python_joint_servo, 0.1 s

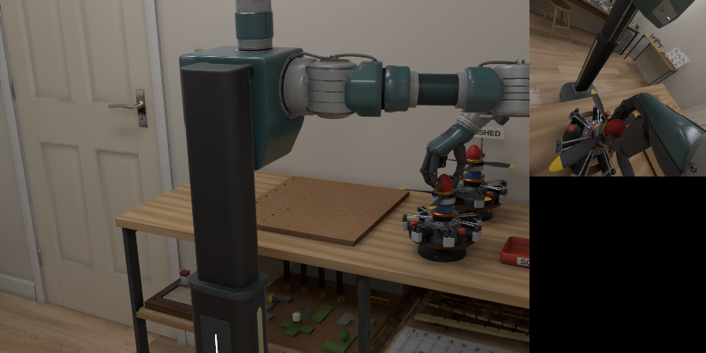R joints 87 70 -100 95 124 -88 -108, 406 -293 181, -1 1 -100, -63 78 1, 29, tips 16 24 124, 24 66 125, 6 70 125, -10 40 64, -21 40 58. Torso joints 781. Base. Camera -1102 -712 695, 81 49 -30, 51 -86 -5
arm.servo_j([1.513, 1.223, -1.749, 1.663, 2.160, -1.529, -1.891])
arm.gripper.move(0.029)
arm.move_thumb(0.016, 0.024, 0.124)
arm.move_index(0.024, 0.066, 0.125)
arm.move_middle(0.006, 0.070, 0.125)
arm.move_ring(-0.010, 0.040, 0.064)
arm.move_little(-0.021, 0.040, 0.058)
torso.move(0.781)
base.move(0.000, 0.000, 0.000)

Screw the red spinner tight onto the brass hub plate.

arm.servo_j([1.477, 1.367, -1.717, 1.769, 2.174, -1.247, -1.508])
arm.gripper.move(0.014)
arm.move_thumb(0.016, 0.043, 0.119)
arm.move_index(0.022, 0.054, 0.122)
arm.move_middle(0.006, 0.058, 0.121)
arm.move_ring(-0.010, 0.040, 0.061)
arm.move_little(-0.020, 0.040, 0.056)
